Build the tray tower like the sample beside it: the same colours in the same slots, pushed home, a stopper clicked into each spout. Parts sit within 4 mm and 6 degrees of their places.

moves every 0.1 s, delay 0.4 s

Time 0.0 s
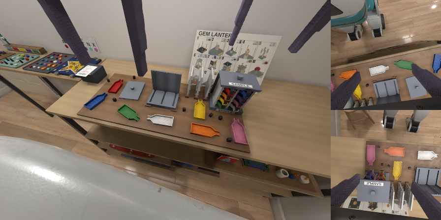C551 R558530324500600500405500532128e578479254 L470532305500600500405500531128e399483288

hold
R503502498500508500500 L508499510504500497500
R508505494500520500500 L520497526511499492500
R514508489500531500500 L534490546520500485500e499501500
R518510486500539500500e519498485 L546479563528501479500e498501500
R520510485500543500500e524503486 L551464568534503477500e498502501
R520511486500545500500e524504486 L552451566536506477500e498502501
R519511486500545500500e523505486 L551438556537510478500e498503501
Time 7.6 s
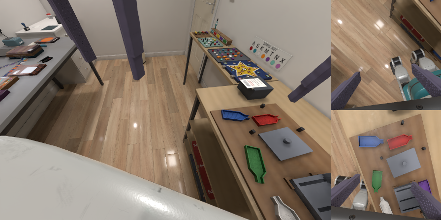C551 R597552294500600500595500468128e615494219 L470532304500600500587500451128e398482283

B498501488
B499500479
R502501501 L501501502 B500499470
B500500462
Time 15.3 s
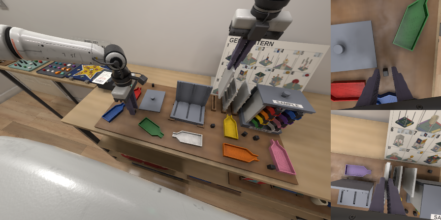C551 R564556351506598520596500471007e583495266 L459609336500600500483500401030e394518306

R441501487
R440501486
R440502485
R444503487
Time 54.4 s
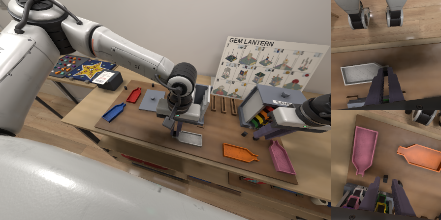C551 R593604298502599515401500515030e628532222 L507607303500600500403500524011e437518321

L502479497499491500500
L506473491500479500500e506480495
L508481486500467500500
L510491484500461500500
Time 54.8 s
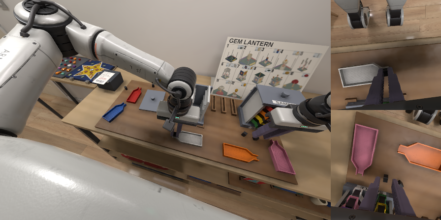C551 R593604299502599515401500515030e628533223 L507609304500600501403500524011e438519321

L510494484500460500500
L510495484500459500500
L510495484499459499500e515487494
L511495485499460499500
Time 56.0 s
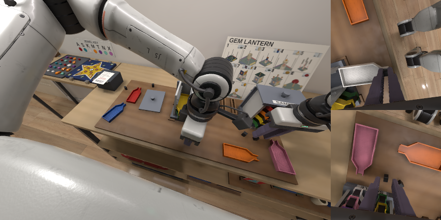C551 R593604299502599515401500515030e628533223 L518598291499600500458500409011e452506315

R500509500500501500500 L500501503501500501500
R500515500 L500502506501499501500
R500511500 L500501509
R500504500 L500500511
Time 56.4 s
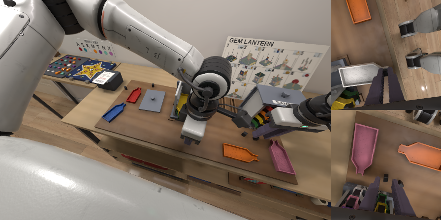C551 R593604299502599515401500515030e628533223 L518597291500600500459500409011e451506316

L503500510500498500500
L508501509500495500500
L513501514501492501500
L516501522501491500500
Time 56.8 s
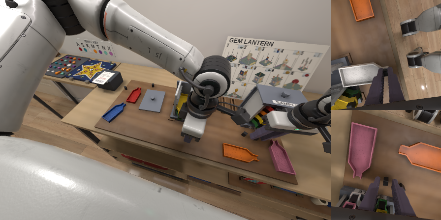C551 R593609299503599515401500516030e628534223 L518598294499600501460500408011e451506316

L516501534500494500500
L514501541
L510502534
L506501521
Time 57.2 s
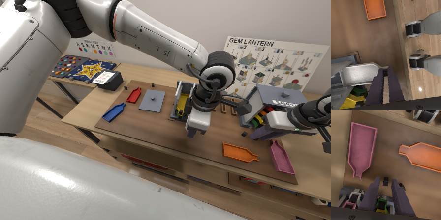C551 R593609299503599515401500516030e628534223 L523598300499600501468500405011e453508316

L503501509
hold
hold
R500500500500500500470 L501500501500500500519
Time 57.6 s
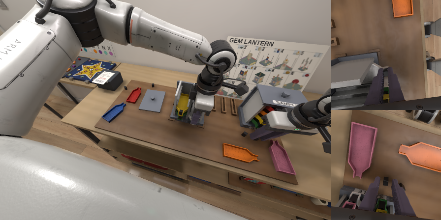C551 R593609299503599515401500516030e628534223 L528599315498600500471500404011e456512317

hold
hold
hold
hold
hold
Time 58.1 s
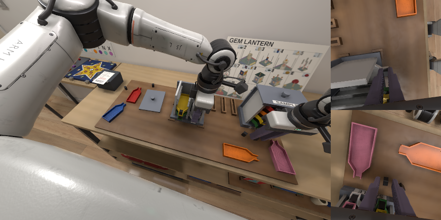C551 R593609299503599515401500516030e628534223 L529599316498600500471500404011e457513317

R500499499 L499498499
R497489493500501500500 L498488494
R492479485500503500500 L494479487500498500500e493481495
R483481469500506500500 L482484477501487500500e484479496
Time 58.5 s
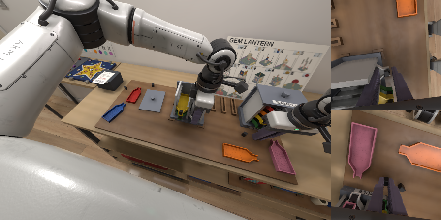C551 R593609299503599515401500516011e628534223 L529599316499600500471500404030e457513317

R477491456499509500500 L468495471500475500500e474482498
R480501461499508500500 L459501473500466500500e467483497
R487507474499505501500 L456503480500459500500e464482495
R494507487 L459504493499456500500
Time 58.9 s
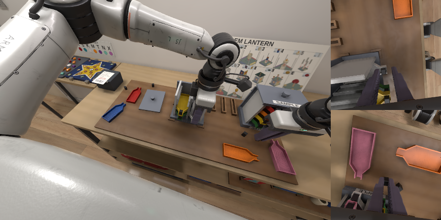C551 R592604296503599516402500518011e629533221 L527594313499600500472500404030e455509316

L465503506499456500500
R499501499 L473504522499456500500
L480504536499456500500
L484504545500456501500e486501499
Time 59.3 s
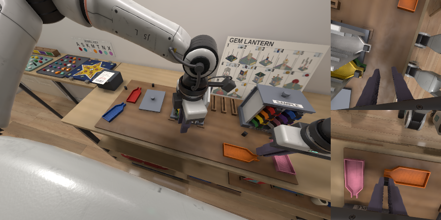C551 R584603280505599515404500529011e630533213 L511593302499600501520501402030e442500314

L486504549500456501500e492501499
L487503551501456500500e495503501
L487503552501457500500e497507503
L487504552501457500500e497514506
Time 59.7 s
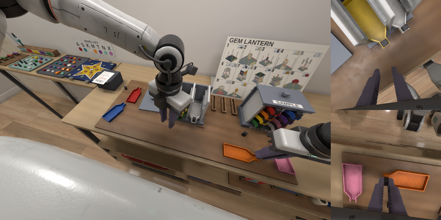C551 R583603279504599515404500529011e630533213 L499595311500600499577500436030e429499313

L487505551500457500500e500516507
L487503551501457500500e502518508
L487503550501456501500e505518508
L487504550501456501500e512515507
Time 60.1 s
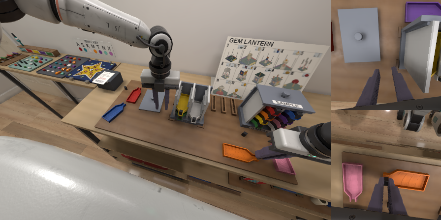C551 R583604279504599515404500529011e630533213 L493596333500600499600500498030e426501314

L487504551501457500500e518513507
L487503552501457500500e519520508
L487504550501458500500e524525509
L489507543501463501500e528525505
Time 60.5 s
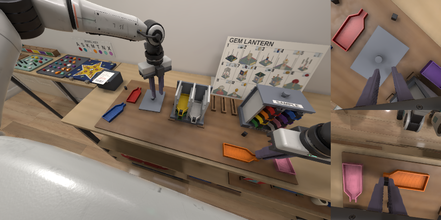C551 R583603279504599515404500529011e630533213 L487598356500600499580501560030e427509317

L492509535501469501500
L496516523501481500500
L498524510501493500500
L499519504
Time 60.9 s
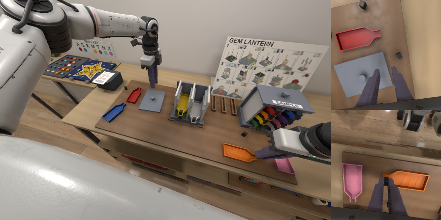C551 R583604279504599515404500529011e630533213 L482600378500600499526501597030e436518321

hold
hold
L501500500501500500500
hold
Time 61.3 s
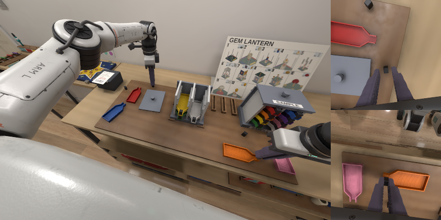C551 R583603279504599515404500529011e630533213 L479607388500600499495501600030e446529322

hold
R500502500 L499500499500501500500
R501505500 L499501498500502500500
R501506500 L500501499500502500500
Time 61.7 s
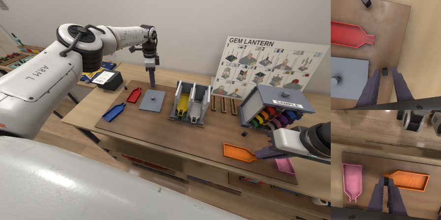C551 R583603279504599515404500529011e630533213 L479609388500600500495500600030e446529322

R500507500
R500515500
R500521500 L500500500
R500515500
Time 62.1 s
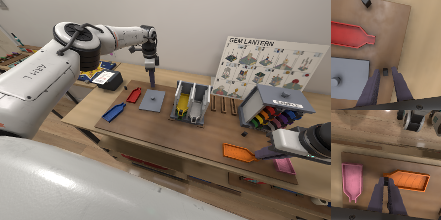C551 R583604279504599515404500529011e630534213 L479609388500600500497500600030e445529322

R500510500499501500500
R497493500e500494503 Le500500500
R492473501499504501500
R477463503500513500500
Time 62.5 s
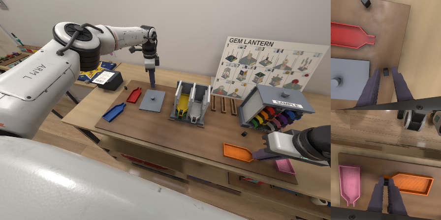C551 R584608280505599516404500529011e630535213 L479609388500600500497500600030e446529322

R462468505500523500500
R453472507500528500500
R449472508500530501500e472476565
R447473507500531501500e464472562
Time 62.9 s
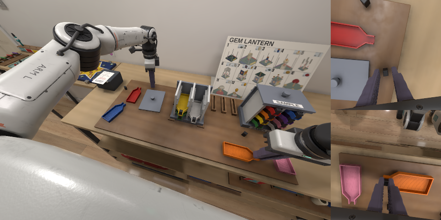C551 R582603280505599515405500532011e629532214 L479609388500600500497500600030e445529322

R447476507500531501500e457474557
R445482508500531501500e452478552
R443488508500531501500e447480546
R441494508501531501500
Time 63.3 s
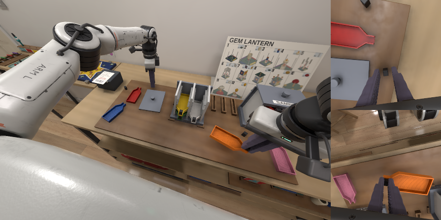C551 R563590282511599512425500566011e622524240 L479609388500600500497500600030e445529322

R441499508501531501500
R442502508501529501500
R447502508501527501500
R464503513501520501500
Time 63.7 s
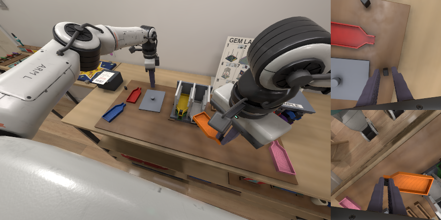C551 R539581286515599505463501593011e601513263 L479609388500600500497500600030e445529322

R483504517501511501500
R495503512500505501500
R499501505
hold
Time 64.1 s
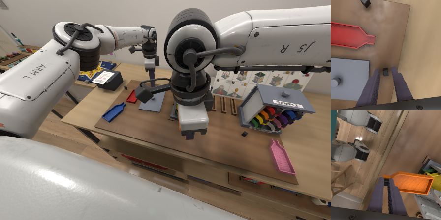C551 R514581289516599499506500600011e576510276 L479609388500600500497500600030e445529322

hold
R502500502501500499500 L500500500500500500470
R503500505501501497500
R504500507
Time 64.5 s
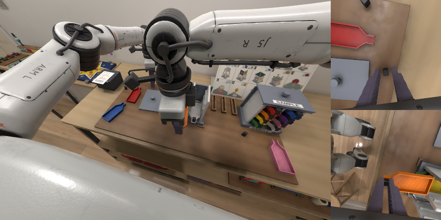C551 R509582294515599497517500598011e571511278 L479609388500600500497500600030e445529322

R505500508
R503500510500502500500
R499500513500505500500
R496501519500508500500
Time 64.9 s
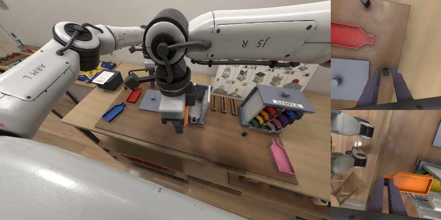C551 R510582295517599498517499598011e571511278 L479609388500600500497500600029e445529322

R498501527500509500500 L499499500
R505501537 L493489498500503500500
R511501543501502500500 L483479495500507500500
R509501533 L466481490500514500500
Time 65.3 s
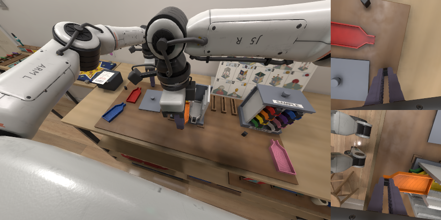C551 R511582300518598497521499598011e570511279 L479609388500600500497500600011e445529322

R505501521 L454490486499519500500
R502501510 L459500487499517500500
L473506491499512500500
L487506496
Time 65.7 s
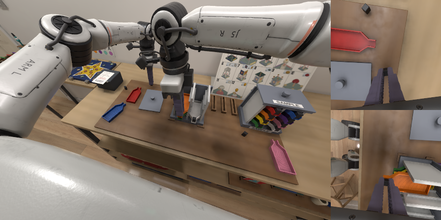C551 R513582315517598494530500595011e565514280 L476604387500600501502499600011e439524322

R501500501 L496503499
hold
hold
hold
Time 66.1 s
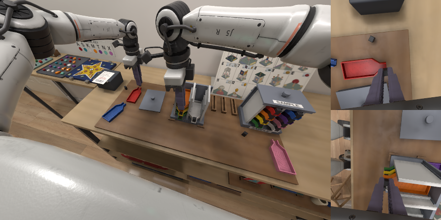C551 R514583320518598495530499595011e564515281 L459603382500600500526500596011e421520319

R500500501500500500511 L500501499
L500503498
L500503499
L500503500
L500504500
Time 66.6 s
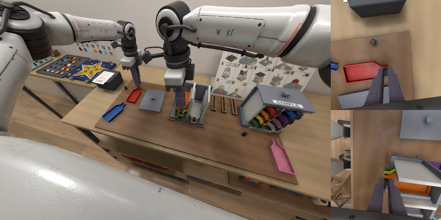C551 R514583320517598495530500595011e564515281 L458604382500600500527500596011e421520319

R500498499 L501507500
R499488494 L501516500
R499480488500502500500 L500521500
R507487477500511501500 L500515500
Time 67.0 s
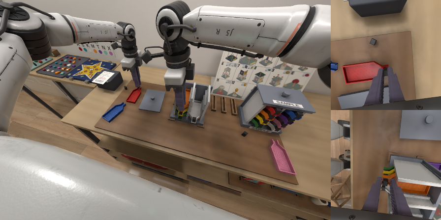C551 R514583321517598495530500595022e564515281 L458605381500600500527500596011e420520319

R518503470501522502500e535493490 L499511499500501500500
R530513471501533503500e546497486 L500494497499502500500
R539516476501540503500 L503476493499505500500
R544516482502542503500 L510467482500518500500
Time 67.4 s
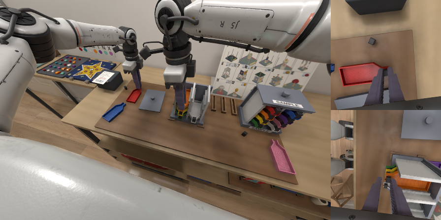C551 R514578318517598495531499595022e565512281 L458608382500600500527500596011e421523320

R547516487503542503500 L515474468500531500500
R548517494503542502500 L519481461500539500500e484482490
R549517500503542502500 L521482458499542500500e488484491
R551516502504542501500 L522482456499542500500e491486492
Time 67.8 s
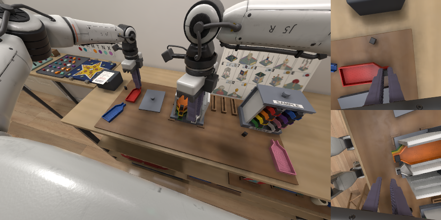C551 R526582305511599491570499572022e584511273 L459604380500600500531500595011e419520318

R551516502504542499500 L522482456499543500500
R551516503504541498500 L522482456499543500500
R551516503504541498500 L522483457499543500500
R549515503504539498500e518506474 L522483457499542500500
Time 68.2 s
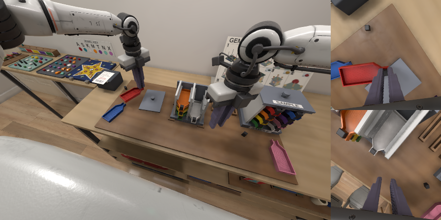C551 R547589302501600493599500516022e605514260 L467595364500600501576500565011e412512314

R543515503503535498500e513504479 L522482456499542500500
R530516502502524498500 L522482456499543500500
R517518500501513498500 L521483457499543500500
R507512500 L522483457499542500500e513489500
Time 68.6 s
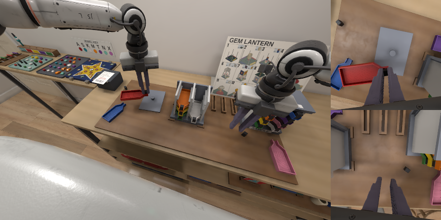C551 R569596303500600499589500454022e617518246 L476587345500600501600500505011e410507312

L522483456499542500500
L522482456500543500500
R500500500500500500500 L522483457500543500500
L522484456499541500500
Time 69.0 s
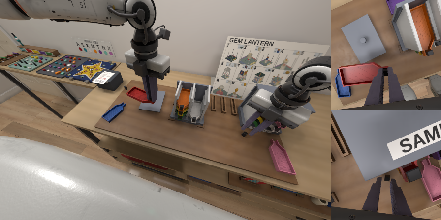C551 R583603304502600502565500424022e621521240 L486579326500600501582500443011e412504311

L521488457499540500500e527492502
L516501469499540500500e523500504
L510513484499538500500e515511508
L506517502499526500500e507515508
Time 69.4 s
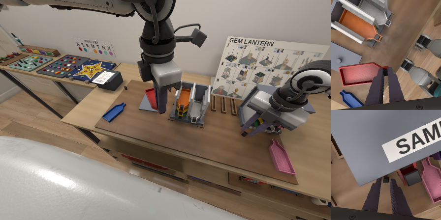C551 R583604304502600502565500424022e621521240 L495571306500600501531501405011e421499312

L505515512500514500500
L503509510
L501503504500501500500
hold
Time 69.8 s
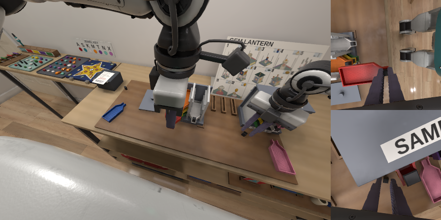C551 R583605304502600502564500424022e621521240 L502571293499600500471500404011e430499314

hold
R500509500 L501500502500499500500
R500516499 L501500505500498500500
R500513499 L501500508
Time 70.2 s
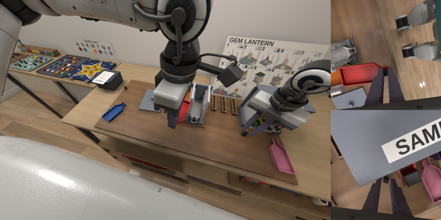C551 R583604304502600502565500424022e621521240 L503575296499600500459500409011e431503315

L500500510500499500500
L503500509500497500500
L508501510500495500500
L513501515500492500500
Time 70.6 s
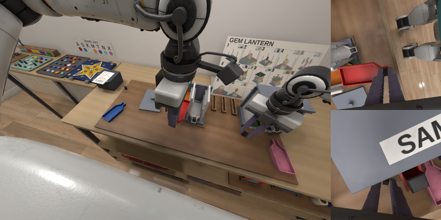C551 R583608303502600502565500424022e621522241 L504575297499600500461500408011e431503315

L516500521500491499500
L516500533
L514501541501498500500
L510502534
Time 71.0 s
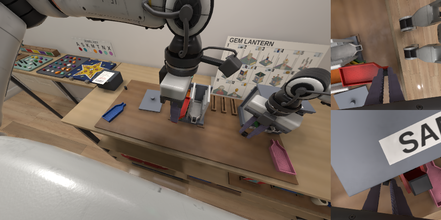C551 R583609303502600502565500424022e621523241 L506575302499600499466499406011e432504316

L506502521
L503501510
L501500503
hold
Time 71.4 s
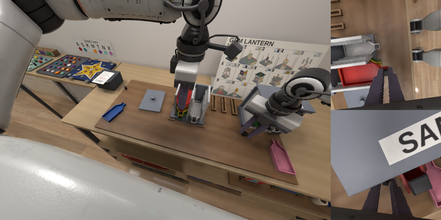C551 R583609303502600502565500424022e621523241 L513575316499600499473499404011e437506317

hold
R500500500500500500478 L500500501500500500519
hold
hold
hold
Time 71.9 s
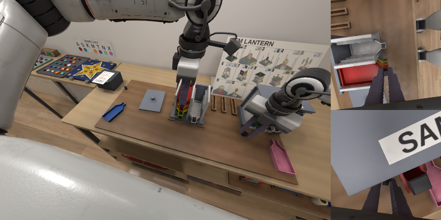C551 R583609303502600502565500424022e621523241 L514576320499600500473499404011e439507318

hold
L500500499
R502494499500497500500 L500494497e499493498
R507482498500492500500 L499482493
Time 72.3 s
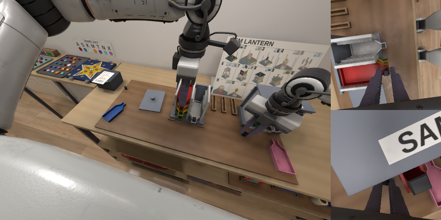C551 R583609303502600502565500424014e621523241 L514576321499600499473499404029e439507317

R516477495500480500500 L491480492500495500500
R528481492500466500500 L478488494500485500500
R539489488500463500500 L469498503500475500500
R547496485500470500500 L466504515500467500500
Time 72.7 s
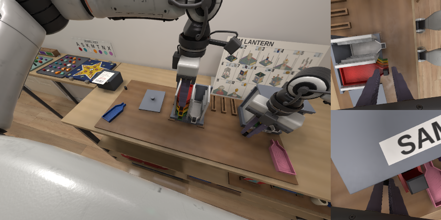C551 R584607303502600502567500426013e621523240 L514574320499600500473499404030e439507317

R544503487500481499500 L465512524500471500500
R535511490500491499500 L465522527500484500500
R521512493 L467532526e473516499
R509507497 L470537523
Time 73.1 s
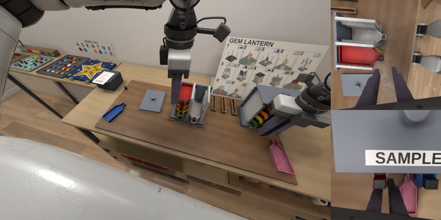C551 R598600299501600503593501463013e626522230 L504570320500600500500500400030e431503315

L475534518500500501500
L480527514
L488517509
L495507504
